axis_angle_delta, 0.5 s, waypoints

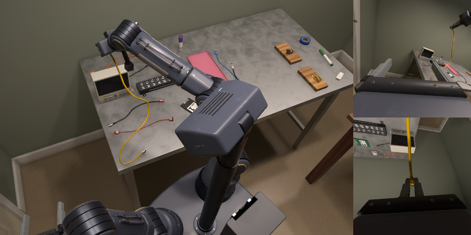R 582 -38 464, 71 -3 -70, 5 100 1, 11. L 292 424 248, 89 -45 -7, -42 -86 30, 110. Base. Camera -185 315 1165, 43 -40 -81, -65 -76 3

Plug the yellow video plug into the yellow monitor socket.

right position: -0.2 -2.9 -13.8; rotation: 0.00 0.80 -0.60 9.0; gripper: 0.0
left position: 0.0 0.0 0.0; rotation: 0.60 -0.78 0.20 0.1
base: 0.0 0.0 0.0
